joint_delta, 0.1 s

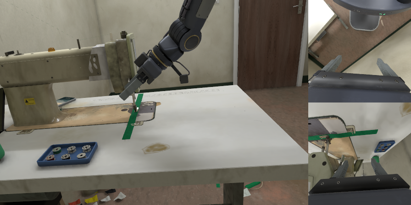R joints 42 26 -34 108 -53 -31 38, 315 -687 118, 56 -55 -62, 71 71 0, 71. L joints -46 32 0 89 -14 75 51, 373 -55 278, 0 0 -100, 0 100 0, 110. Torso joints 478. Camera 660 -154 305, -60 -72 -35, -74 66 -11

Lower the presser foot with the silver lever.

R524519501488489479508500
